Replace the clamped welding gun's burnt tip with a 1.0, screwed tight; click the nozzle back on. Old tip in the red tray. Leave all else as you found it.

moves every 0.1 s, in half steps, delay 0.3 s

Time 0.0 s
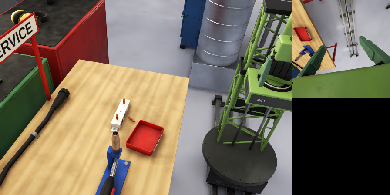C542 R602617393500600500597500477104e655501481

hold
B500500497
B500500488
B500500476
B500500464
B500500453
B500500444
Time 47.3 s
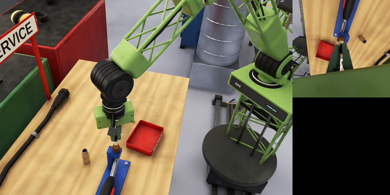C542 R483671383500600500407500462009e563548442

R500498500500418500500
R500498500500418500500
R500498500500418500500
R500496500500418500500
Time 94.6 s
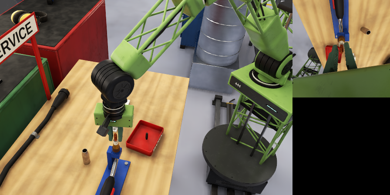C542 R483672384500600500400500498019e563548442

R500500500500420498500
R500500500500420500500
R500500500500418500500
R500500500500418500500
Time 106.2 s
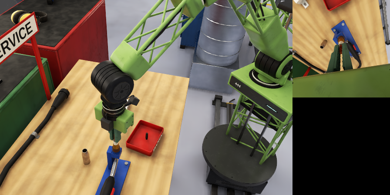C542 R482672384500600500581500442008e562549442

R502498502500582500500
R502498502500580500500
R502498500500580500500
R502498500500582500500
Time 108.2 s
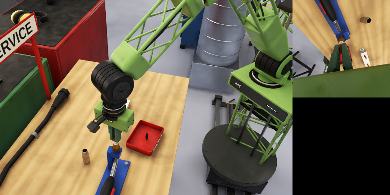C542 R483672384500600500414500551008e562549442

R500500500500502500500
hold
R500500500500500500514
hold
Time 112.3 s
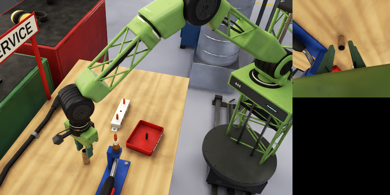C542 R454700390500600500421500561040e538575440

R498514500
R500506500
R500502500
hold
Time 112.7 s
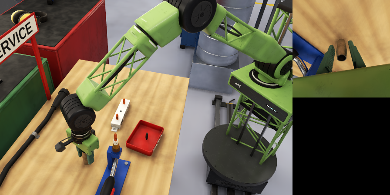C542 R454709390500600500421500561040e535579439

R500500500500500500460
R500500500
hold
hold
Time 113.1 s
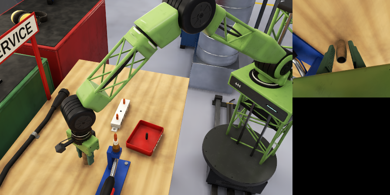C542 R453710390500600500421500561040e535580439

hold
hold
hold
hold
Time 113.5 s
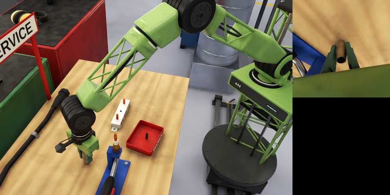C542 R454710390500600500421500561025e535580439

R500484500
R500464500
R502432500
R504410499
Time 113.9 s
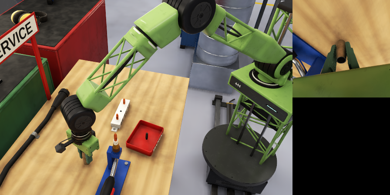C542 R454709390500600500421500561025e535580439

R512400498
R522400496
R533406494
R543410492
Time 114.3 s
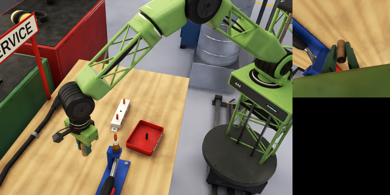C542 R454696390499600500421500561025e539573441

R557416487
R566418483
R574422482
R576430483
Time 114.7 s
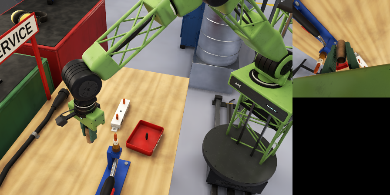C542 R462674389499600500421500561025e548560443

R566452485500500498500
R549476491
R524494495
R507498497
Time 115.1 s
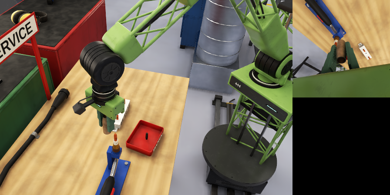C542 R478658385499600500421499561025e562547445

hold
hold
hold
hold
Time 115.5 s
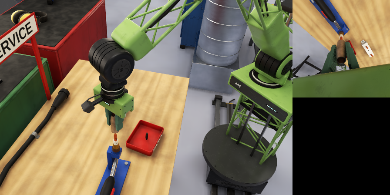C542 R482656384500600500421500561025e567543445

hold
R500502500
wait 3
R500518500
R500538500
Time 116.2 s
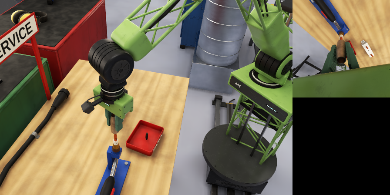C542 R482656384500600500421500561025e567543445

R500556500
R500562500
R500558500
R500550500
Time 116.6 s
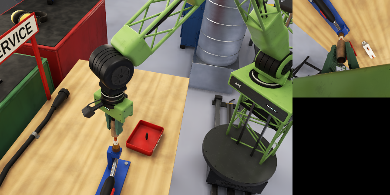C542 R482660384500600500421500561025e566545444

R500536500
R500526500
R500526500
R500530500
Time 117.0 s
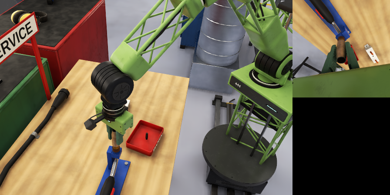C542 R482674384500600500421500561025e562549442

R500528500
R500532500
hold
hold
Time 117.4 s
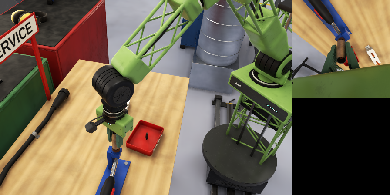C542 R482676384500600499421500561025e561550441

R500520500
R500516500
R500508500
R500502500
R500498500
R500496500
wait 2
R500496500500500500519
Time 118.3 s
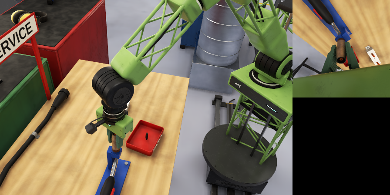C542 R482677384500600500421500561025e561551441

hold
hold
hold
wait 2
R500494500500500500526
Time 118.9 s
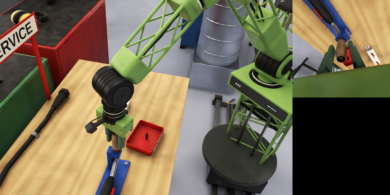C542 R482677384500600499421500561044e561550441

R500484500
R500462500
R500438500
R502420500
R500412500
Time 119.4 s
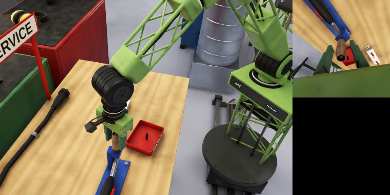C542 R482675384500600500421500561055e561550441

R500416500
R500426500
R500448500
R500466500
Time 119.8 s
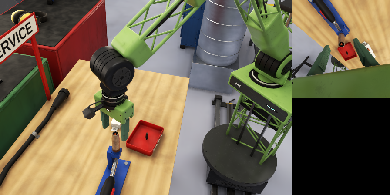C542 R483659383500600499421500561070e566544445

R500482500
hold
hold
hold
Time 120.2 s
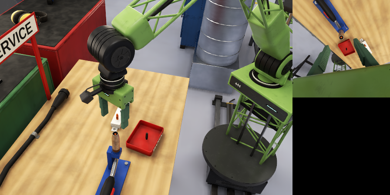C542 R483647384500600499421500561070e570540447

hold
hold
hold
hold
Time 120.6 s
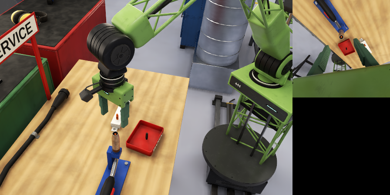C542 R483646383500600500421500561070e570540447

hold
hold
hold
hold
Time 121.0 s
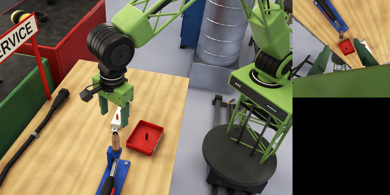C542 R482646383500600500421500561070e570540447

hold
hold
hold
hold
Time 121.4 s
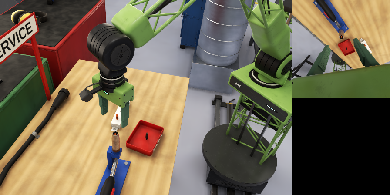C542 R482646383500600500421500561070e570540447

done
